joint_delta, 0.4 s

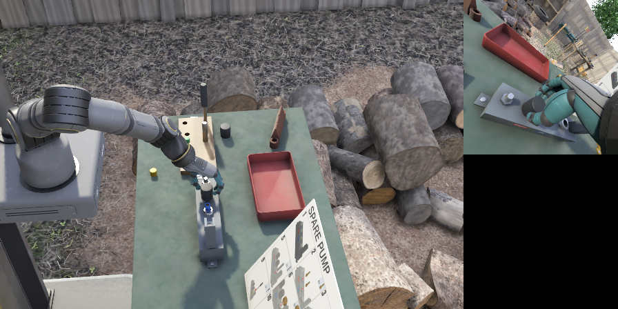R joints 59 48 62 132 58 -45 -70, 456 -17 85, -1 1 -100, 95 -30 -1, 33, tips 13 17 104, 20 62 105, 5 63 106. Torso joints 582. Base. Camera 453 -1074 1194, 5 73 -68, 100 -8 -1

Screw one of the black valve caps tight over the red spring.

R499500500499504496504491t500503500i500496500m500494499 B500500500
